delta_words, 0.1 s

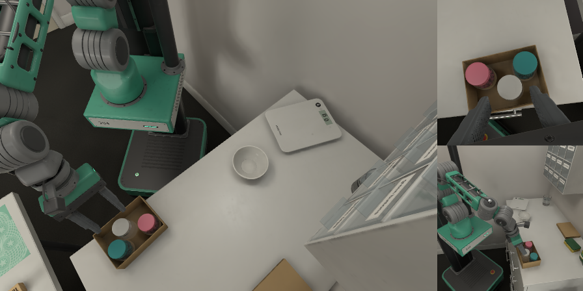R -271 593 105, 27 92 -27, -70 0 -71, 60. Camera 704, 0 89 45, 100 0 0

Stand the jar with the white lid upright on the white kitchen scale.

R right 2 down 6 near 2
